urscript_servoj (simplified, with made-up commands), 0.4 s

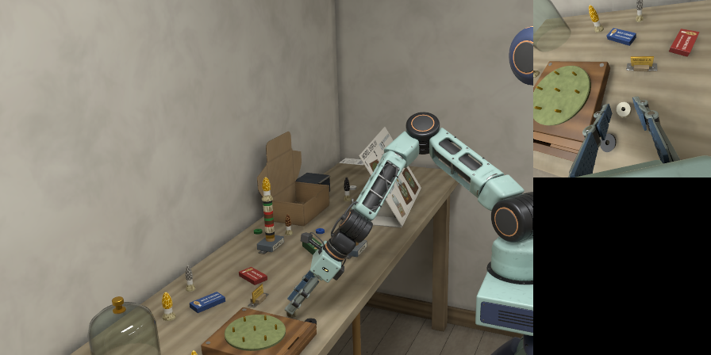R joints 34 63 68 122 -122 46 -92, 571 193 43, 58 22 -79, 35 -94 0, 49. Torso joints 314. Base. Camera -139 1496 891, 48 -82 -31, -87 -49 -7
servoj([0.5945, 1.0952, 1.1814, 2.1338, -2.1377, 0.8060, -1.6019])
rq_move(164)
set_torso([0.314])
set_base([0.000, 0.000, 0.0000])

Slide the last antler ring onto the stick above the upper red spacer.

servoj([0.5819, 1.1326, 1.1564, 2.1275, -2.1895, 0.8165, -1.5796])
